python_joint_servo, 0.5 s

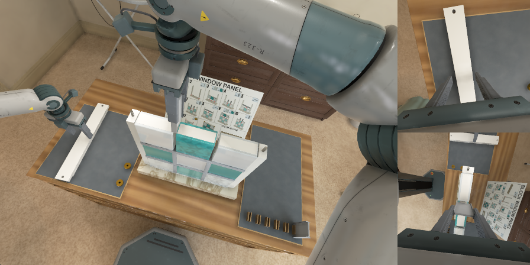R joints 127 12 -96 90 -54 93 -14, 520 30 498, 0 0 -100, 100 2 0, 56. L joints 91 69 -115 101 -95 66 -143, 532 495 63, 0 1 -100, 8 -100 0, 69. Torso joints 795. Base. Camera 257 -59 878, 49 5 -87, 27 -96 10
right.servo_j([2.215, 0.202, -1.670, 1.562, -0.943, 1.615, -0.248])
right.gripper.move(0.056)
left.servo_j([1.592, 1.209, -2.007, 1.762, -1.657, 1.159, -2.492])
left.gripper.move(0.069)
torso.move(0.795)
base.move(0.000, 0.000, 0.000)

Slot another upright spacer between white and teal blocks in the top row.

right.servo_j([2.195, 0.207, -1.677, 1.600, -0.962, 1.586, -0.234])
right.gripper.move(0.046)
